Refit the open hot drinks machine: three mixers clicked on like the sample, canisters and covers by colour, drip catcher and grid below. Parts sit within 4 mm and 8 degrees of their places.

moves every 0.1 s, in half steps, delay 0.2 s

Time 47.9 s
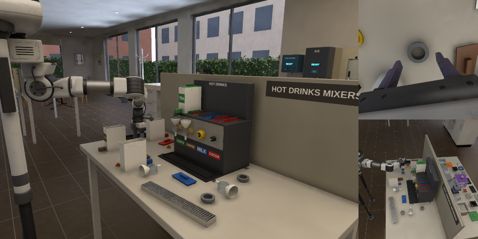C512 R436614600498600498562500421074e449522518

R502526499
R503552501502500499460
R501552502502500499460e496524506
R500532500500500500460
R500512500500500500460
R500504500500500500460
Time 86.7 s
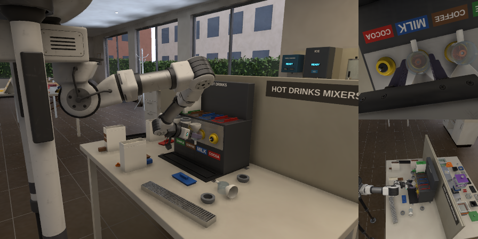C512 R523584539574535557439500579045e517506447

R525500519
R526500518
hold
hold
R510500506
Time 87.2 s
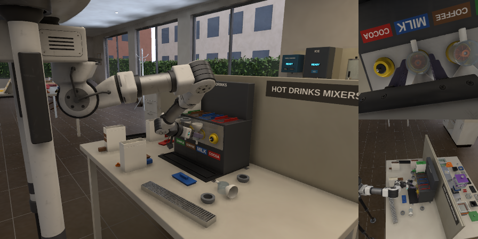C512 R524584539574536557439500579045e517508445

R497500499500500500500
R496500497
R496500497
hold
hold
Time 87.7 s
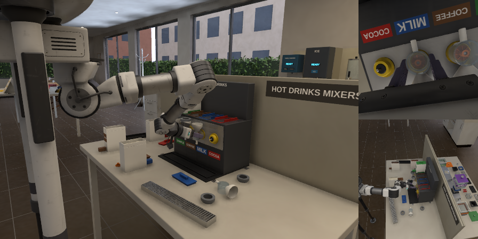C512 R524584539574536557439500579045e517507445

R497500499500500500515
hold
R498500501
hold
hold
hold
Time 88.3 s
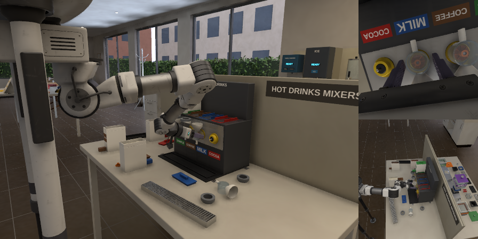C512 R523584539574536557439500579060e517508445

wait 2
R484490485
R462482471501500502500
R441474464503504507500
R428472465507508519476e499488494
R417474479511516537500e502500495
R410476496516522552500
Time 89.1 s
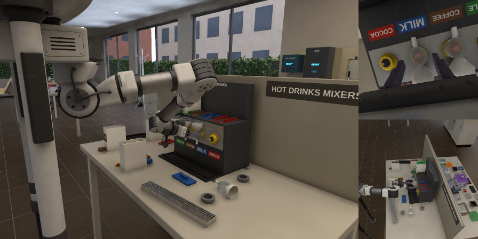C512 R514580533574538556441496580060e517505443

R400478510518528558500
R396480518515530555500
R390484525513530551500
R388488529512532549500e477556573
R387492532510534549500e462552584
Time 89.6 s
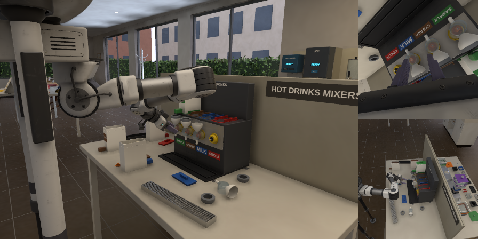C512 R489573534562563547470463588036e517516450

R385498532506536546500e454524590
R383508529504538545500e451498588
R382516527504540545500e446492583
R386526525503542543500
R392538520498544543500e446526563
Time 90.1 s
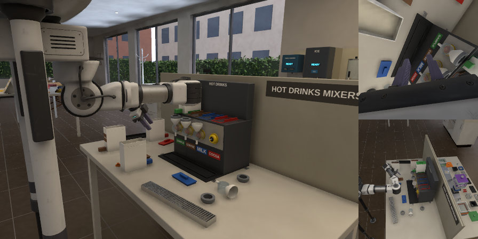C512 R458573541544583534519455587036e504521473

R401554511496546542500e451536550
R410566503492550539500
R422580495489550538500
R435590489488550536500
R449598482486548531500e480586490
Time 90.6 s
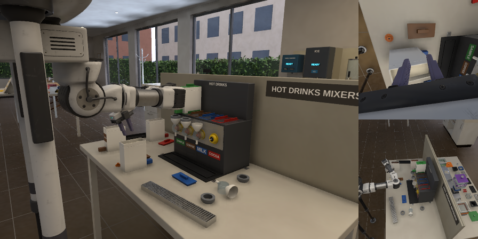C512 R433584545523596518564471571036e493531484

R464600480484544527500e483576484
R480586485488530517500
R493566490494514507500
R498534496499504503500
R499510498
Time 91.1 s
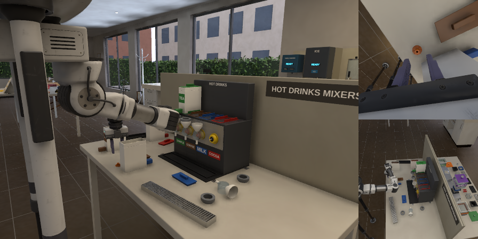C512 R420610541501600500592500540036e487554482

hold
hold
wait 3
R501498502
hold
hold
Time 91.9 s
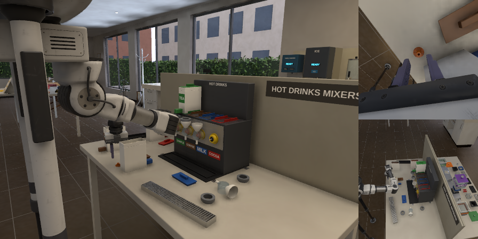C512 R420613541500600500592500539036e487555481

hold
R502530499
R501558497500500500464
R501554497
R500532500
R500514500
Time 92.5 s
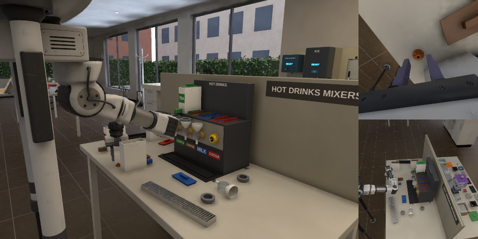C512 R420619540500600499592501539036e486557480

hold
hold
hold
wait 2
R500472500e507482506
R500440500e511470510
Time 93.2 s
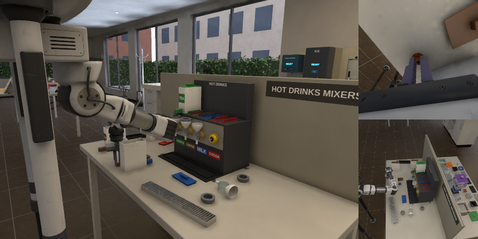C512 R420623540500600500592500539011e486559479

R503406501e514458511
R504384498e515450513
R514370496e519442511
R528372493500500500500e525442501
R557388490510500493500e547418482
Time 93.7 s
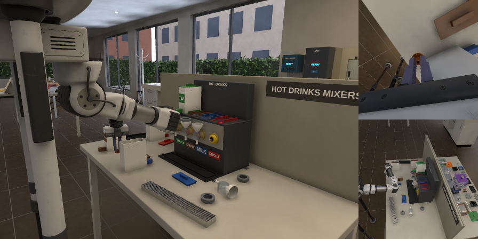C512 R422598540500600500592500539011e490548482

R586414486523500483500e566410458
R604446482535502472500e571432435
R613474482545504463500
R619490481546504463500
R624498477545504465500
